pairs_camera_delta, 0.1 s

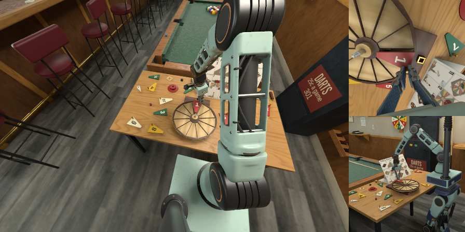R 187 -112 820, 24 43 87, -31 -81 49, 9. Base. Camera 750, 0 -52 -86

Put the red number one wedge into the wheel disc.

position x=-1 y=+3 z=+7 grip=-9 | base forward=+0 left=+0 turn_left=+0.0
